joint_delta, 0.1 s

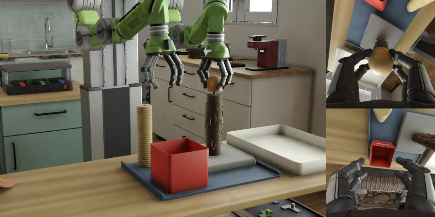R joints -5 19 70 26 128 137 39, 631 -144 324, 14 2 -99, -9 100 1, 70, tips 18 -43 147, 18 43 147, -18 43 147, -18 -43 147. L joints -12 20 59 37 113 156 147, 591 85 292, 0 0 -100, -93 -37 0, 33, tips 19 25 145, 18 -25 146, -18 -24 146, -18 26 146. Torso joints 814. Base. Camera 1865 -860 556, -85 49 -22, 50 87 -1

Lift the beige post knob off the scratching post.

R500500500500500500500499t500500500i500500500m500500500r500499500 L501502523481487515486485t499481493i502530487m502530487r502468486 B500500500
